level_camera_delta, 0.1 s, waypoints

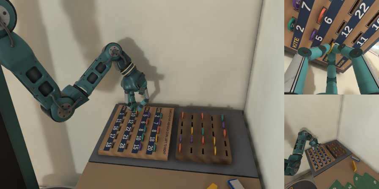R -46 578 922, 2 100 0, -99 2 17, 1, tips 0 -12 152, 7 4 151, -6 3 151. Base. Camera 628, -2 49 87, 100 4 0

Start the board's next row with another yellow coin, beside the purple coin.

R500503500500500500499t500516490i489489491m512487490 B500500500
